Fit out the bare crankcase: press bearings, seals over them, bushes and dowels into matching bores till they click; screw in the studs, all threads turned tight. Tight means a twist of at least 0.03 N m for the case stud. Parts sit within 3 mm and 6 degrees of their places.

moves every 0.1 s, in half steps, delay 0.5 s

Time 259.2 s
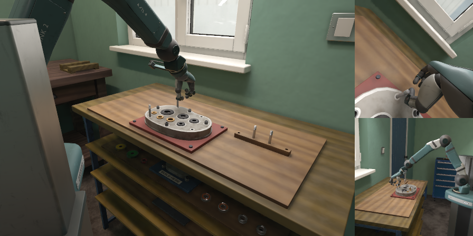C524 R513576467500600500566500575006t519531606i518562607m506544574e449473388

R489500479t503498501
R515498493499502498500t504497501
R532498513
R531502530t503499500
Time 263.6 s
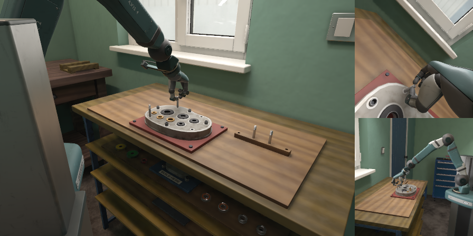C524 R506576463500600500564500577003t518534606i518560608m506544574e445470384

Rt501504498i501497498m500500499
Rt501507497i501495496m500500497
Rt501509496i502493495
Ri501494496m500500497
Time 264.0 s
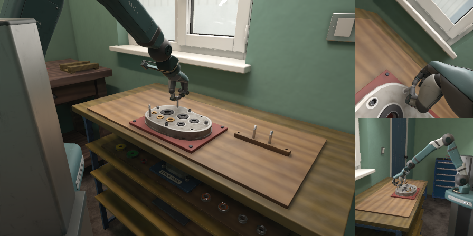C524 R506576463500600500564500577001t518533607i519555608m506544574e445470384

Ri501493496m500500497
Rm500500497
Ri501492496m500500497
Rt501507497m500500497
hold
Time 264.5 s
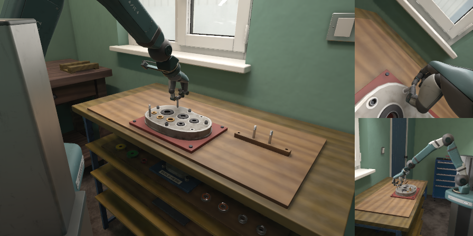C524 R506576463500600500564500577000t518535605i520554607m506544572e445470384

Rm500500497
hold
Rm500500497
hold
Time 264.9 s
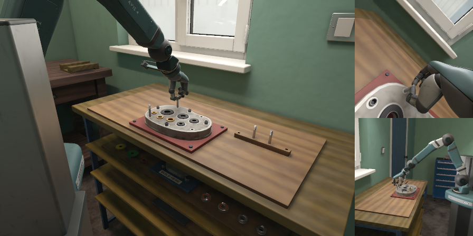C524 R506576463500600500564500577000t518535606i519553607m506544568e445470384

hold
Rm500501499
hold
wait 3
Rt501505498i501497498m500500501
